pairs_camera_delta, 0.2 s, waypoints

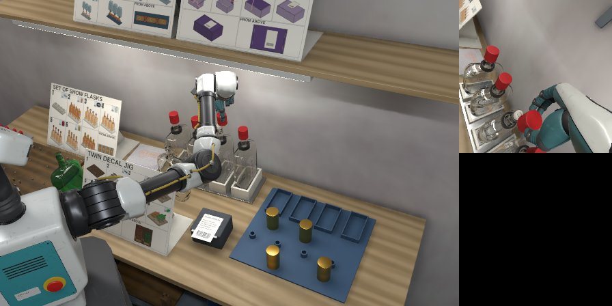R -29 -140 1663, 7 76 65, -18 -63 76, 27, tips 15 25 124, 23 68 125, 5 66 125, -10 43 56, -22 42 51. Base. Camera 1328, -8 -76 -65

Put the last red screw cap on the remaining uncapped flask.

position x=-5 y=-13 z=+11 rotation rx=-1.1 ry=-6.9 rz=-6.4 grip=-15 thumb thumb_x=+2 thumb_y=+28 thumb_z=-9 index index_x=-2 index_y=-14 index_z=-4 middle middle_x=+0 middle_y=-14 middle_z=-6 ring ring_x=+0 ring_y=+0 ring_z=+0 little little_x=+0 little_y=+0 little_z=+0 | base forward=+0 left=+0 turn_left=+0.0
